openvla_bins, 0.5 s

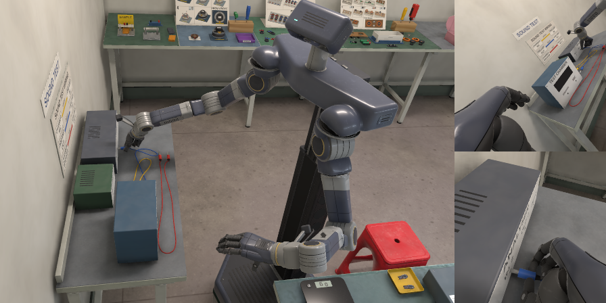R -469 -6 1828, -47 82 32, -12 -42 90, 2, tips 18 35 106, 20 58 108, 6 45 62, -10 43 56, -22 42 51. L 35 298 1148, -47 56 68, 77 64 1, 96, tips 15 12 123, 21 -106 124, 4 -106 125, -13 -107 122, -28 -104 102. Base. Camera 1198, 9 -78 -62

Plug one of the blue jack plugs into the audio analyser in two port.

119 128 125 128 128 128 0 129 133 124 129 124 124 128 128 128 128 128 128 128 128 128 128 128 128 128 128 128 255 128 128 128 128 128 128 128 128 128 128 128 128 128 128 128 128 128 128
